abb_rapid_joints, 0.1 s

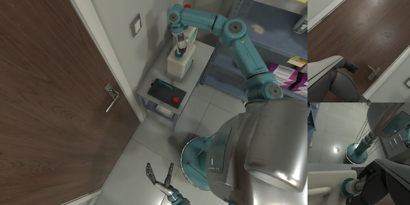R joints 113 56 -110 54 112 -103 -130, 488 -512 322, 16 -31 -94, -60 73 -34, 32, tips 15 14 124, 15 79 126, 7 43 74. L joints -20 48 -20 124 47 21 69, 377 160 261, 36 -93 7, -92 -36 -12, 96, tips 15 12 123, 21 -106 124, 4 -106 125. Torso joints 302. Base. Camera 362 143 1131, 18 -31 -93, -94 -35 -6
T_ROB_R: MoveAbsJ [112.5,55.7,-110.4,54.0,111.9,-102.7,-129.9], vmax, fine, tool0;
T_ROB_R: g_MoveTo 31.9;
T_ROB_R: Set_thumb [15.1,14.4,124.5];
T_ROB_R: Set_index [15.5,79.4,125.5];
T_ROB_R: Set_middle [6.5,43.2,74.1];
T_ROB_L: MoveAbsJ [-19.6,48.2,-20.0,124.1,46.5,20.6,69.1], vmax, fine, tool0;
T_ROB_L: g_MoveTo 96.0;
T_ROB_L: Set_thumb [15.2,11.9,123.1];
T_ROB_L: Set_index [21.2,-105.6,124.3];
T_ROB_L: Set_middle [4.1,-106.2,125.3];
Set_torso [301.6];
Set_base [0.0,0.0,0.0];

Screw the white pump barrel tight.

T_ROB_R: MoveAbsJ [113.5,56.7,-110.7,60.0,105.7,-105.0,-150.7], vmax, fine, tool0;
T_ROB_R: g_MoveTo 31.7;
T_ROB_R: Set_thumb [15.3,14.3,124.4];
T_ROB_R: Set_index [15.4,80.1,125.4];
T_ROB_R: Set_middle [6.6,43.2,74.2];
T_ROB_L: MoveAbsJ [-19.6,48.2,-20.1,124.1,46.5,20.6,69.1], vmax, fine, tool0;
